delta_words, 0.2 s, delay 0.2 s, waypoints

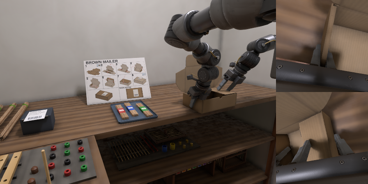R 498 281 1013, -44 85 30, 87 32 36, 65. L 290 335 916, -18 89 42, 92 0 39, 9. Base. Camera 362, -1 26 96, 100 4 0

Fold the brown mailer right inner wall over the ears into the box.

R right 4 down 44 away 2 tipaway 6 tipright 15 close 34 L right 1 down 2 away 1 cw 1 close 9 B500500500
